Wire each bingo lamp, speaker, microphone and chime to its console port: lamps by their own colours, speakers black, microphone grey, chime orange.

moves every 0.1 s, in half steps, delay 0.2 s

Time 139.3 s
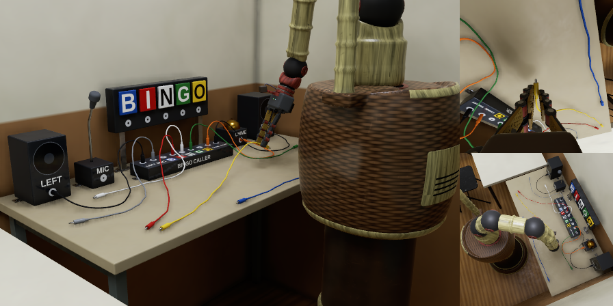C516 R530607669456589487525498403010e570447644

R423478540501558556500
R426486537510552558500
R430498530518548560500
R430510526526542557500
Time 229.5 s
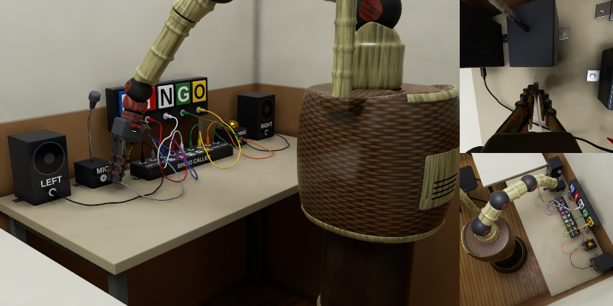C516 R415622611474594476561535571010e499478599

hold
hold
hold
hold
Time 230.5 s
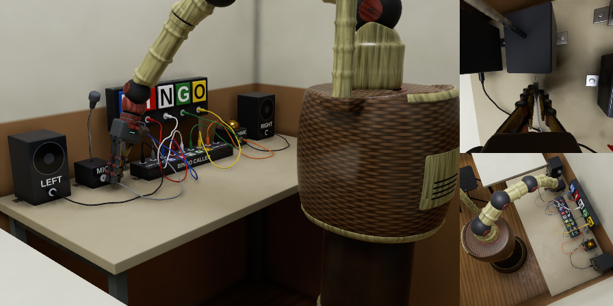C516 R413623612474594477561535571010e499481600

hold
R499496502
R496496505
R492494507
R491494509500502500500
R492494507
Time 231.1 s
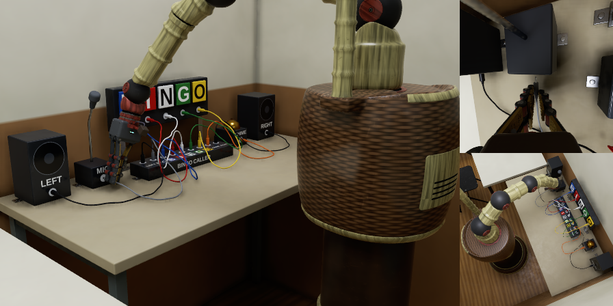C516 R413623613474594477561535571010e498481600

R497496505
hold
R501494503
hold
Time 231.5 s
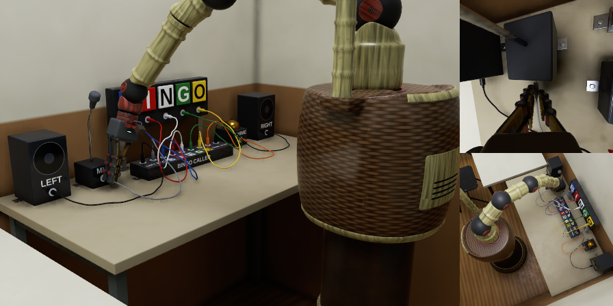C516 R411623614474594477562534570010e498483601

hold
R497496505497500505500
R494494508494500508500
R491494514493502510500
R487492518495502511500
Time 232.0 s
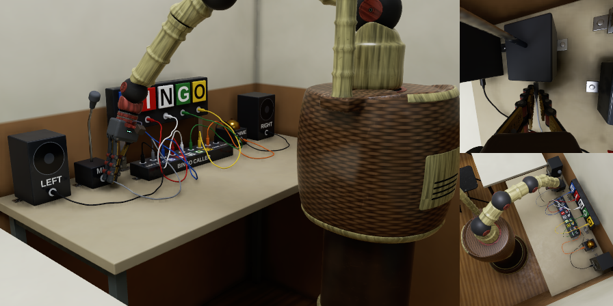C516 R410623615474593476562535570010e498483602

R488490521495502511500
R485488522497504510500
R485488522497504510500
R486488520499504511500
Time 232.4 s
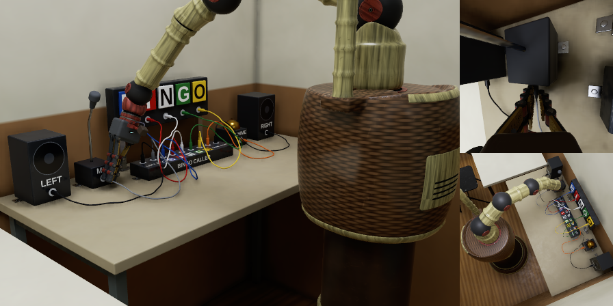C516 R409623616469590470559543568010e499486605

hold
hold
hold
R495490506501504503500
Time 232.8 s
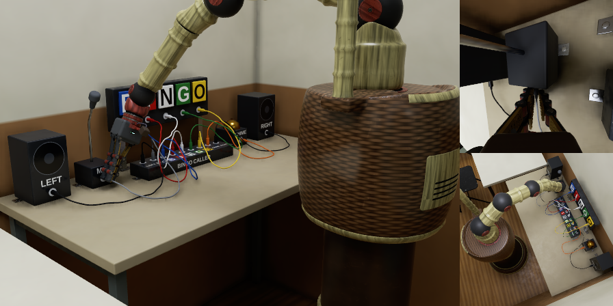C516 R409623617465588467557548567010e500488606

R500494500499502502500
R502496496500502500500
R504496495498500499500
R505496494
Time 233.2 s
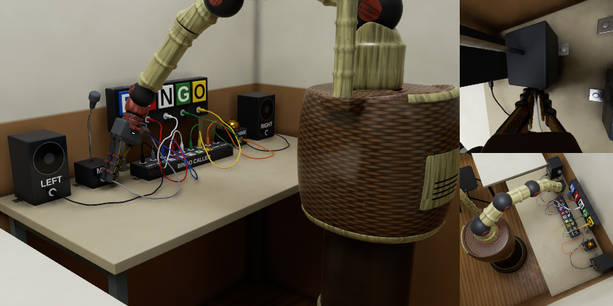C516 R409623617465588467558548566010e500488606

hold
hold
R505498494500500500510
hold
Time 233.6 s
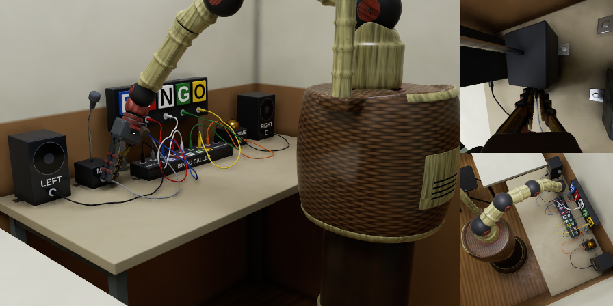C516 R409623617465588467558548566010e501487606

hold
hold
R504496497
hold
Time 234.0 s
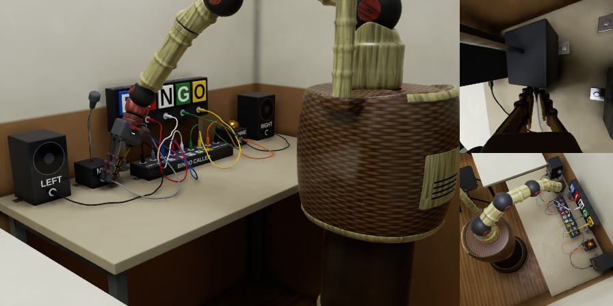C516 R409623616465588467558548566016e501487606

hold
hold
hold
hold
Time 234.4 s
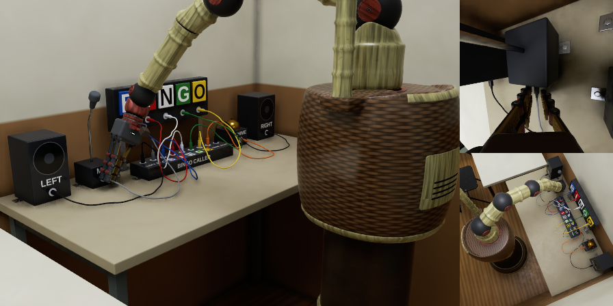C516 R409623616465588467558548566020e500487606

R506488501
R513480502
R525464499
R539448492500500500520e521462497
R557430483
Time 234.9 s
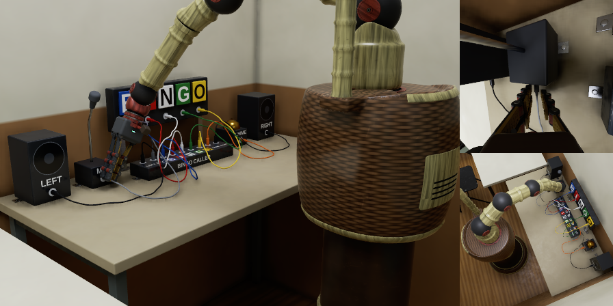C516 R410621616465588467558548566020e501485606

R573420473498500499540
R586414464
R594414457
R596412453
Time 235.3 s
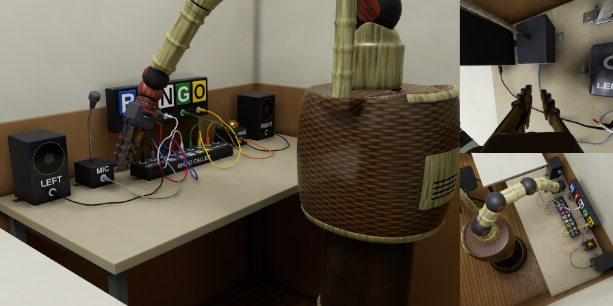C516 R422607612465587467558548565020e509470604

R595416455499498497500
R584426461
R570440465
R550456475
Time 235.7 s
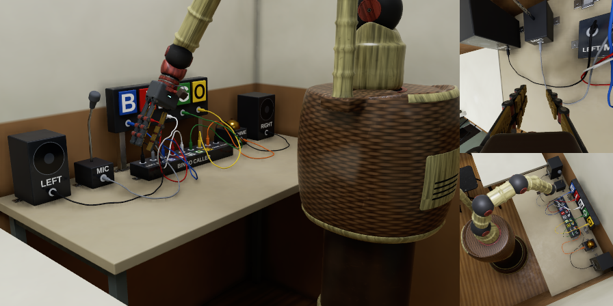C516 R442590603465588467558548566049e522448597

R531472486
R516486494
hold
hold
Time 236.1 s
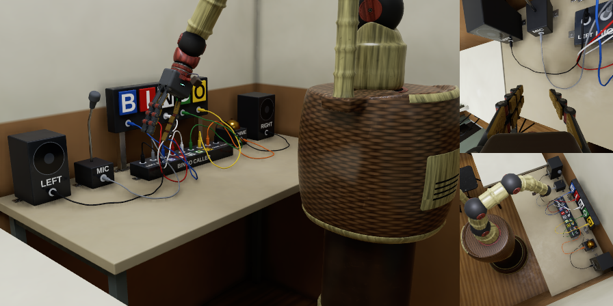C516 R450582599465588467558548566060e531438593

R504496497500500500500
hold
hold
hold
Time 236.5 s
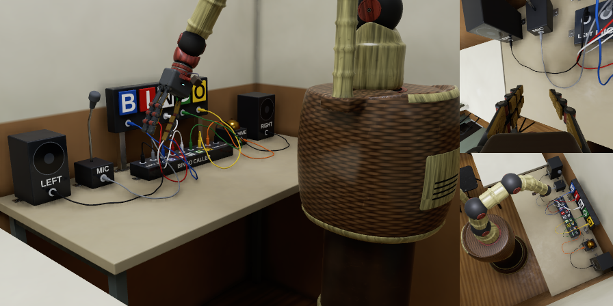C516 R451582599466588466558548566060e531437593

hold
hold
hold
hold
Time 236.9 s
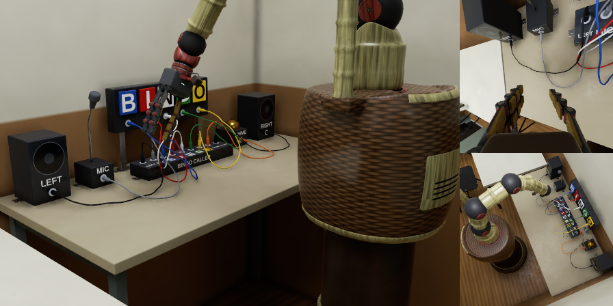C516 R451582599466588466558548566060e531437593

hold
hold
hold
hold
